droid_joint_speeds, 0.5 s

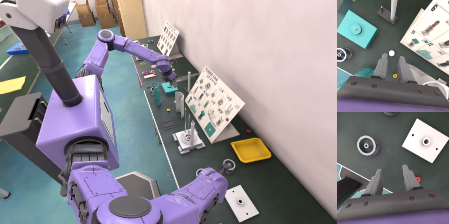R joints 152 50 -3 121 104 33 -18, 443 -336 103, 21 16 -97, 62 -78 0, 48. L joints 135 59 32 109 65 67 49, 545 356 174, 34 14 -93, 36 -93 -1, 28. Torso joints 726. Base. Camera 242 -530 812, 19 70 -69, 94 -33 -7

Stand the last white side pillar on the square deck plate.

[0.00, 0.00, 0.00, 0.00, 0.00, 0.00, 0.00, 0.49, -0.69, -0.32, 0.11, -0.54, -0.92, -0.40, 1.13, 0.70, 0.000, 0.000, 0.000, 0.000]
